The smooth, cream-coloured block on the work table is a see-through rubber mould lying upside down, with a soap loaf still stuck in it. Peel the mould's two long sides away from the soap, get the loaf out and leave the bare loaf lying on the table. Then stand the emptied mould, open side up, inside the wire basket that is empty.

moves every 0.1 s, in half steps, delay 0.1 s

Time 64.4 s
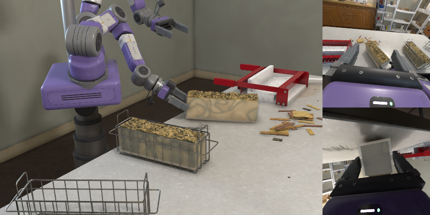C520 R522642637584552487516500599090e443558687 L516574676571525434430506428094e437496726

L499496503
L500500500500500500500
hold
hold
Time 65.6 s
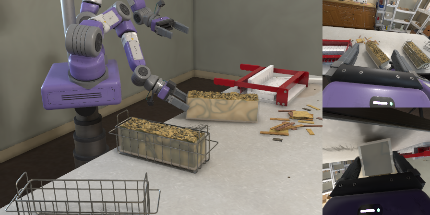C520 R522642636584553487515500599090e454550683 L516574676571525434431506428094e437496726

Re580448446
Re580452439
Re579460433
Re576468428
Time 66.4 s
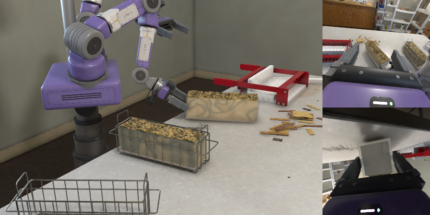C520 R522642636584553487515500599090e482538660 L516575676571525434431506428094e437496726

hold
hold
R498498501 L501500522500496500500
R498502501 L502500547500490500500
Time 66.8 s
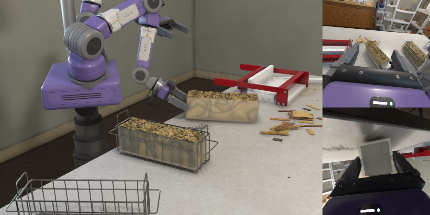C520 R522642636584553487515500599090e482539660 L516574677571525434431506428094e437496726

R497506499501500502500 L502500575500484500500
R495508499 L504500595500478500500
R495508499 L507500603500476500500
R495506499 L506500601500478500500
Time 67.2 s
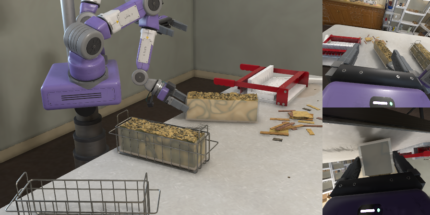C520 R522644636585551487515500599090e482542661 L517574696580525445442506418094e432495729

R496502498 L505500583500482500500
R497500499 L502500559500486500500
R497498499 L501500530
hold
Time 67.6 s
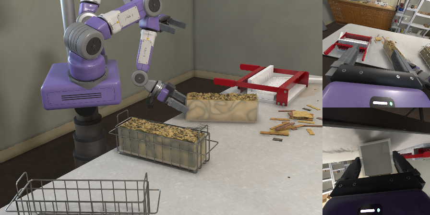C520 R522644636585552487515500599090e482542661 L517575709585525454451506413094e429496731

L501500502500498500500
hold
hold
R497500499502500503510
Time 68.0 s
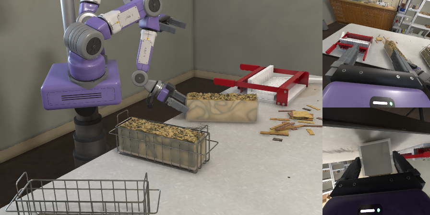C520 R522644636585552487515500599090e482542661 L518575709585525454452506413094e429496731

hold
hold
hold
hold
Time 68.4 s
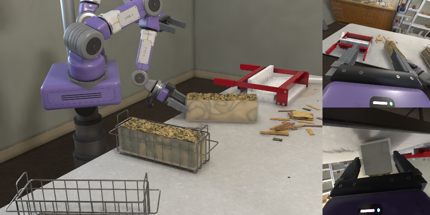C520 R522644636584552487515499599094e483541660 L517574709585525454452506413094e429496731

hold
R498500501
R494490501
R489478502500500504500
R488458503502500511500
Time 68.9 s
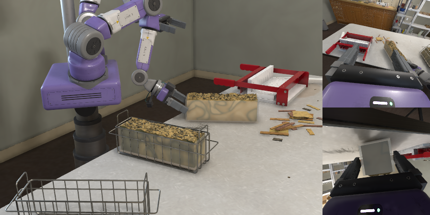C520 R521643636584553488515499599094e482538660 L518575709585525454452506413094e429496731

R491444501503500521500
R496436500505500532500
R503434498506500538472
R522444494508500533500
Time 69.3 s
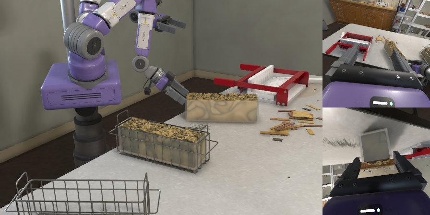C520 R519629636570570490515499599094e475513644 L518575709585525454451506413094e429496731

R543460491510500524500
R573482485513498518500 L500500500
R595496479515498514500
R604504476516500511500
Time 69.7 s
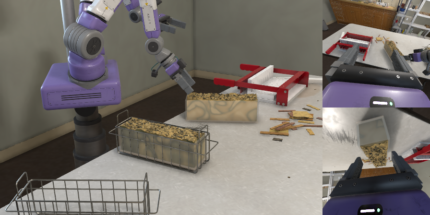C520 R531624634560580496515494599070e476506628 L517574709585525454452506413094e429496730

R600504476515500510500
R580502483511498507500
R557500487509498504500
R529500494506500503500
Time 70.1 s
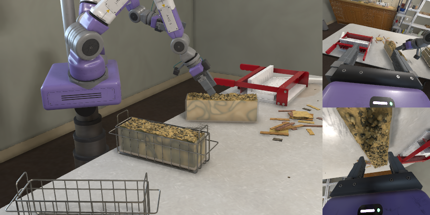C520 R550625629555584504515486598066e483510618 L517574709585525454452506413094e429496730

hold
R501500502
hold
hold
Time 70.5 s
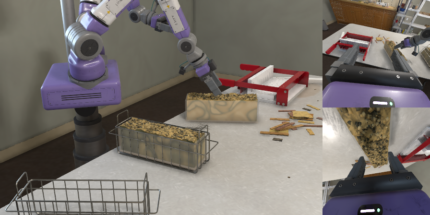C520 R552625629554584506515484597066e484511617 L517574709585525454452506413094e429496730

R499508498499500498500
R498516497
R501520497499498498500
R502518499
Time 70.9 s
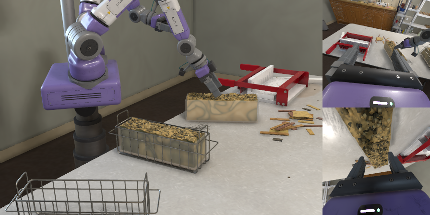C520 R552627629554584505515484598066e486513617 L517574709585525454452506413094e429496730

R501514502
R499510503
R500508500
R500508500
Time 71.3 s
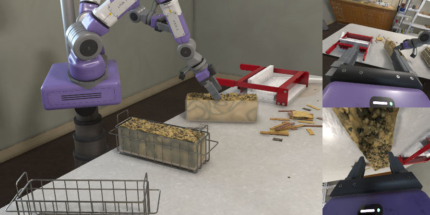C520 R552630629555584505514484598066e487514616 L517574709585525454452506413094e429496730

R500508500
R500512500
R500514500
R500518500
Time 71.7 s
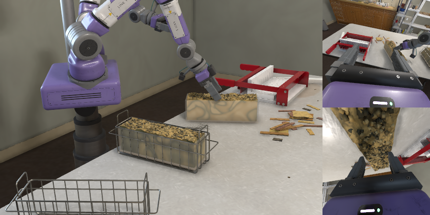C520 R552630629555583505514485598066e487515617 L517574709585525454452506413094e429496730

R500522500
R500526500
R501528497
R500530496
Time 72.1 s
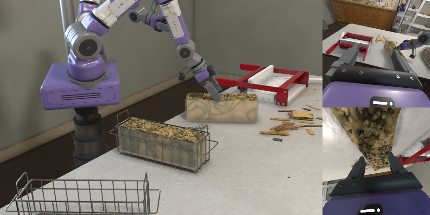C520 R552630629556583504514486598066e487515618 L517574709585525454452506413094e429496731

R499530491
R498532489
R498532485
R497532479
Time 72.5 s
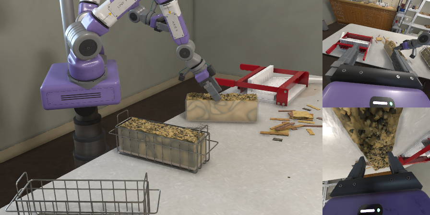C520 R552630628556583504514486598065e488515617 L517574710585525454452506413094e429496731

R497532474
R497534471
R497534471
R497532474
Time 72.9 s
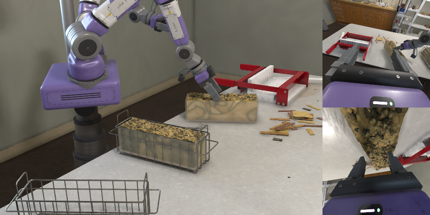C520 R552630626556582505513485598065e488515613 L517574710585525454452506413094e429496730

R497532471
R497532471
R498530485
hold
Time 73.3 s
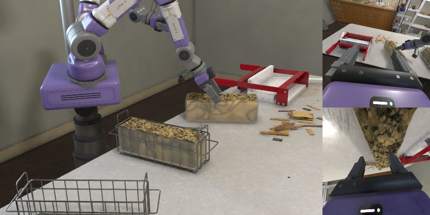C520 R551631623556583506514484598067e488515609 L517574709585525454452506413094e429496730

hold
hold
R500528500
R502528508
R504526519
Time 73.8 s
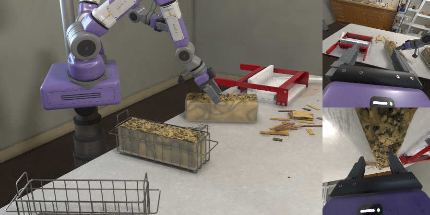C520 R551631623556582505514484598066e488515611 L517574709585525454452506413094e429496730

R503526526
R502526524
R502526520
R501524513
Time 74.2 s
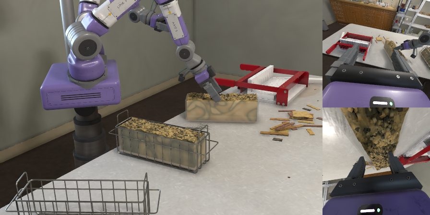C520 R552630627556583503515486598066e487515617 L517574709585525454452506413094e429496730

R503522512
R501514509
R500504504
R499488503504500502500
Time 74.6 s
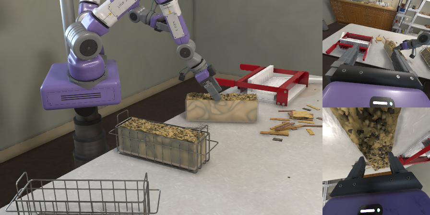C520 R552630629555583503515486598066e487515618 L517574709585525454452506413094e429496730

R500474504498500501500
R500478512483500503500
R501490518471500506500
R504498523465500507500
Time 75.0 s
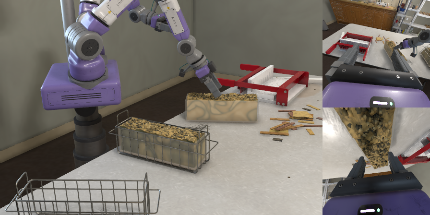C520 R552627630553585497515494599066e482514634 L517574709585525454452506413094e429496730

R506498522465500504500
R505502516475500501500
R501508506487500501500
R502514499
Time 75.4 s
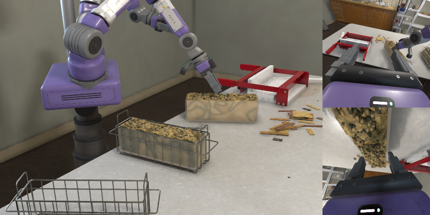C520 R553627634551584480514514598066e474523656 L517574709585525454452506413094e429496730

R501514497
R499512498
R499510498
R499510498
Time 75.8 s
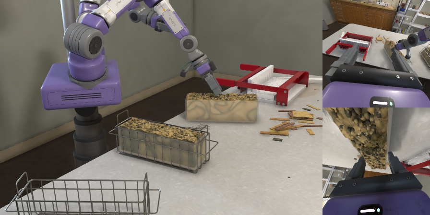C520 R553630634550584479514516598066e475524656 L517574709585525454452506413094e429496730

R500510500
R500512500
R500516500
R499520498
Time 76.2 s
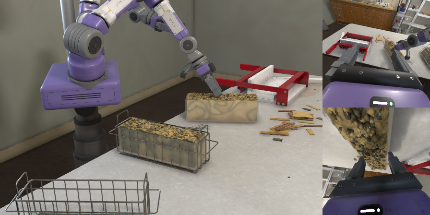C520 R553630634551584480514515598066e476524656 L517574709585525454452506413094e429496730

R499522498
R500526500
R500528500
R500530504
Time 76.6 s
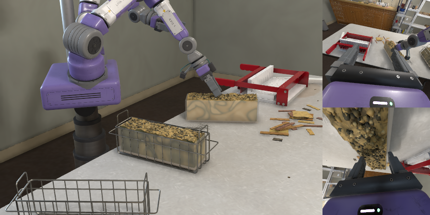C520 R553630634552583481514513598065e477524655 L517574709585525454452506413094e429496730

R502530508
R503530512
R503532517
R502532520495500503500
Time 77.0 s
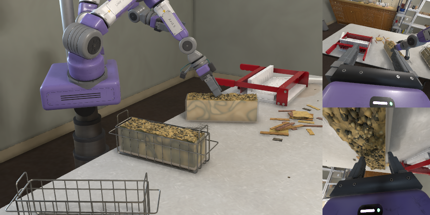C520 R553630635552583481515513598064e476525656 L517574709585525454452506413094e429496730

R502532520
R502532520
R504532523
R503530517
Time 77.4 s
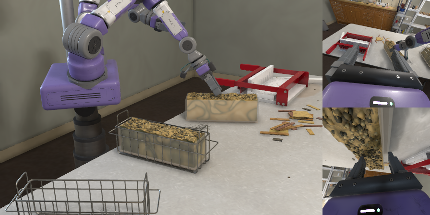C520 R554631638552583480515514598067e474527661 L517574709585525454452506413094e429496730

R502530515
hold
hold
hold
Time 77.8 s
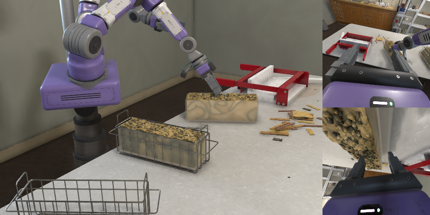C520 R554631640552583478515516598066e473529663 L517574709585525454452506413094e429496730

R501528502
R499528494
R497526483
R497526474
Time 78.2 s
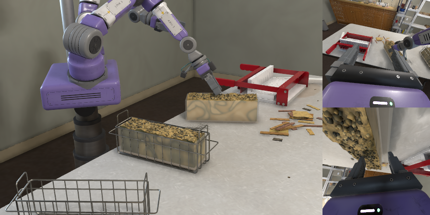C520 R554631639553582479515516598066e473528661 L517574710585525454452506413094e429496730

R494524471
R495524473
R497524479
R496522481
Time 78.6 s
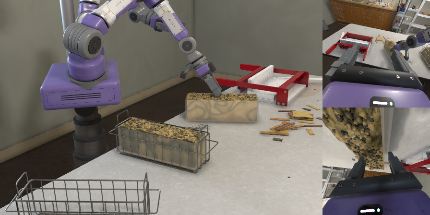C520 R553630635553583481514513598066e476524655 L517574709585525454452506413094e429496730

R497518483
R497510488494502506528
R496496493
R490482499497500502500
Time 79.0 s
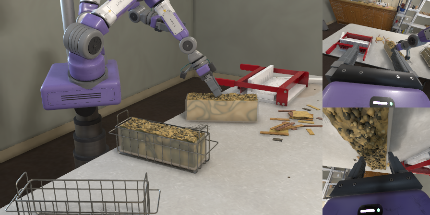C520 R553630634551584480515515598078e476523655 L518575709585525454452506413094e429496730

R464476502501500497500
R436480505506500494500
R412490508508500493500
R403496508510500494500
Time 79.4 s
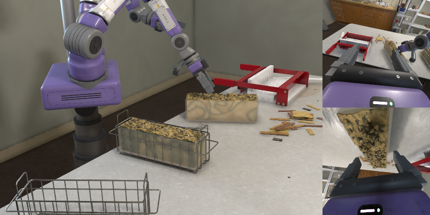C520 R541626634554583483515510598094e470514652 L517574709585525454452506413094e429496730

R397500510512500493500
R400502507511500491500
R416514507507500489500
R437528507503500482500
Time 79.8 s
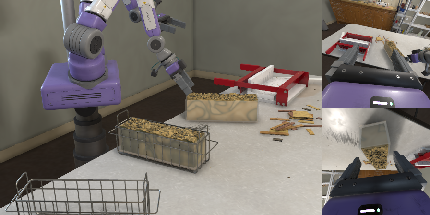C520 R520627636559580489515502599094e467508646 L517574709585525454452506413094e429496730

R463544503500500472500
R485556502497500467500
R498560501496500465500
R504554500495500464500
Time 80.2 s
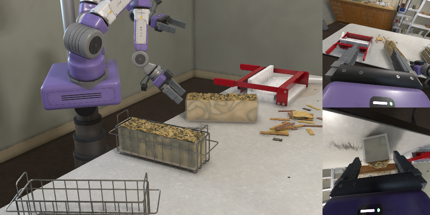C520 R515638637575565488516500599094e473527661 L517574709585525454452506413094e429496730

R506544499495498468500
R504532500496498477500
R503516501499500487500
hold
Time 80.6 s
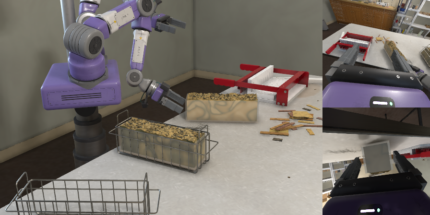C520 R516645637586550487515500599094e473546671 L517574709585525454452506413094e429496730

R502500499
hold
R502502499
R509504499498500501500
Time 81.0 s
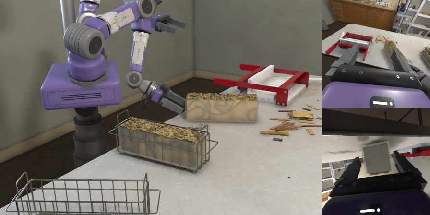C520 R516645637586550487515500599094e474546671 L517574709585525454452506413094e429496730

R519506496
R525504495
R527502495
R526500497
